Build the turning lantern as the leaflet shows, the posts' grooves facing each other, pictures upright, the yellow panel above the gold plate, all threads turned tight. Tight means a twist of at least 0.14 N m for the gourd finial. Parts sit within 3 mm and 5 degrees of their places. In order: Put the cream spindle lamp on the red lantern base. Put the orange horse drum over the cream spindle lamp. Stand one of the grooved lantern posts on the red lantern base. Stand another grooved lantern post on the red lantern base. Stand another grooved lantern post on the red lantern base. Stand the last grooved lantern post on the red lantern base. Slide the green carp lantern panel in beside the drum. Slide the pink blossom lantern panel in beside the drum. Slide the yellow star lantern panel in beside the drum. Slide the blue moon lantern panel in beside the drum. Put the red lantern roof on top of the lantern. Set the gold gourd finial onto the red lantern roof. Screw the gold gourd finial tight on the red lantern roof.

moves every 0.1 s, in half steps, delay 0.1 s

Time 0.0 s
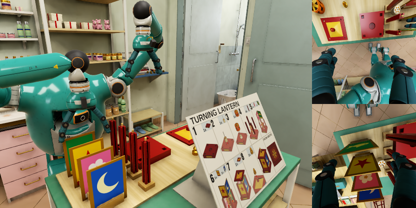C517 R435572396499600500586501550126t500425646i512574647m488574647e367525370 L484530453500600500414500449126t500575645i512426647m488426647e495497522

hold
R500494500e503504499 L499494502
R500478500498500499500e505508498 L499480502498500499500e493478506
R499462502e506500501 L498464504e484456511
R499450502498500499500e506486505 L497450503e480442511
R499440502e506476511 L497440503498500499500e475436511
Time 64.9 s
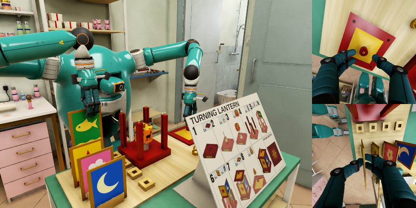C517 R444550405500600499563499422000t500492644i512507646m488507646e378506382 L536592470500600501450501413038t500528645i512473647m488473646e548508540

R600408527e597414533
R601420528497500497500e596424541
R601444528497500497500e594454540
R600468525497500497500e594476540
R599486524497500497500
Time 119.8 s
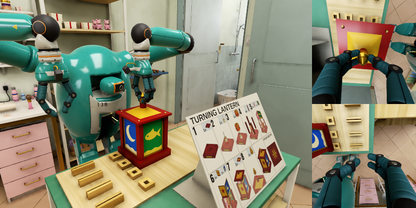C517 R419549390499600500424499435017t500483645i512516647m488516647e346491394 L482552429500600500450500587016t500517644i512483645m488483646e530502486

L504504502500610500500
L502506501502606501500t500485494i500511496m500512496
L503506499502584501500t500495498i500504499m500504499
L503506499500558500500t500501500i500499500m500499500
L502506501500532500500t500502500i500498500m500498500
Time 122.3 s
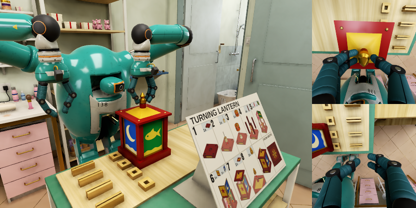C517 R420549390499600500424499435017t500483645i512516647m488516647e346491394 L482553428499600501435500424029t500524646i512477647m488477647e527493488

L501500498501394498500e489474504
L503500499500392500500
L503500499500392500500
L502500501502394501500
L500500500502394501500e488476503
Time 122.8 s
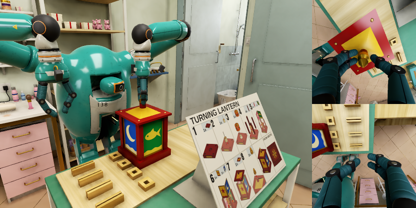C517 R420549390499600500424499435017t500483645i512516647m488516647e346491394 L483553428500600501529501404029t500524646i512477647m488477647e525487489

L500500500500394500500
L499500502500394500500
L501500503502394501500
L502500501502394501500e481472503
L500500500502394501500
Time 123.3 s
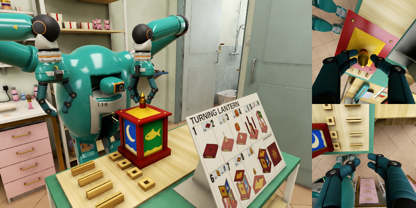C517 R420549390499600500424499435017t500483645i512516647m488516647e346491394 L483553428500600501596500472029t500524646i512477647m488477647e522480491

L497498501500392500500
L499500502500396500500t500496500i500504500m500505500
L499500502502418501500t500495500i500505500m500506500
L499500502502444501500t500495500i500505500m500506500
L500500500500470500500t500495500i500505500m500506500
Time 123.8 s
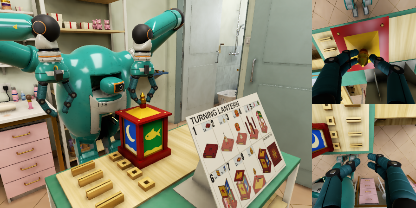C517 R420549390499600500424499435017t500483645i512516647m488516647e346491394 L483553428500600501586500551021t500520646i512481647m488481647e517474492

Lt500497499i500502499m500504499
Lt500491497i500506498m500507497
Lt500486494i500510496m500511495
L502500501500504500500t500487495i500509497m500510496
L500498500500528500500t500487495i500510497m500511497
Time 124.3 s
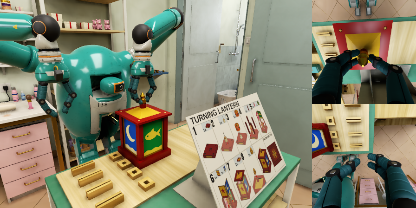C517 R420549390499600500424499435017t500483645i512516647m488516647e346491394 L483553428500600500584500554017t500517645i512483646m488483646e517474492

L500498500500558500500t500487495
L501500498500584500500i500511496m500511496
L501500498498598499500t500486495
L501500498498604499500e514520498
L500500500498608499500
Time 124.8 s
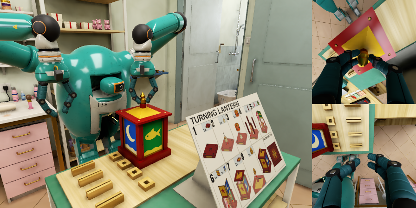C517 R420549390499600500424499435017t500483645i512516647m488516647e346491394 L483553428500600500598500480017t500517645i512483646m488483647e521479491

L500500500500608500500
L498500499500606500500t500485493i500511496m500512495
L499500497500606500500t500485494m500512496
L500500500498606499500m500511496
L500500500498608499500e510520498
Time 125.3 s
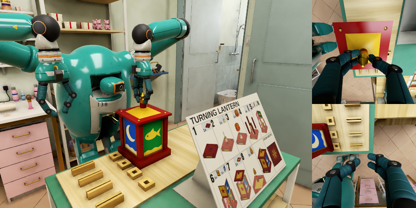C517 R420549390499600500424499435017t500483645i512516647m488516647e346491394 L482553428500600501536501407017t500517645i512483646m488483647e525486490

L500500500500608500500
L497500501500606500500
L498502499499608502500
L499500502497608501500e508518497
L499500502498606499500
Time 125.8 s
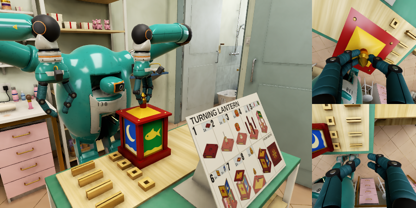C517 R420549390499600500424499435017t500483645i512516647m488516647e346491394 L482553428499600501440500420017t500517645i512483646m488483647e527492488

L499500502498608499500
L500500500500608500500
L502500501500608500500
L499502502499608502500e505516498
L499502502499608502500
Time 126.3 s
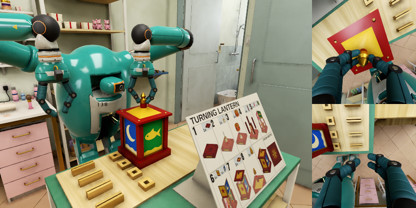C517 R420549390499600500424499435017t500483645i512516647m488516647e346491394 L482553428500600501400500508017t500517645i512483646m488483647e529498487

L501500503500606500500
L502500501500608500500
L502502501497608501500
L502502501499606502500e504514500
L502500501500608500500
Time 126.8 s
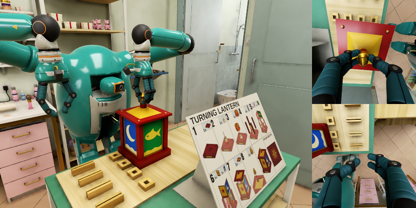C517 R420549390499600500424499435017t500483645i512516647m488516647e346491394 L482553429499600500453499588017t500517645i512483646m488483647e530502486

L502502501500608500500
L502502501500604500500t500489495i500508497m500508497
L500500500500582500500t500496499i500503499m500503499
L500502500500556500500t500501500i500499500m500499500
L500502500500530500500t500502500i500498500m500498500
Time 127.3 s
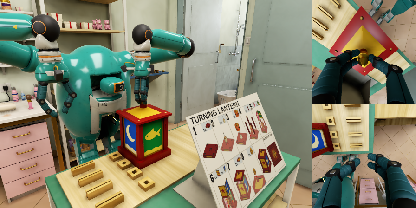C517 R420549390499600500424499435017t500483645i512516647m488516647e346491394 L482553429500600501532499595018t500518645i512482646m488482647e530506485

L500502500500512500500t500503500i500497500m500497500
Lt500504500i500496500m500496500
L500500500t500504500i500495500m500495500
hold
L500498500500496500500i500498500m500498500
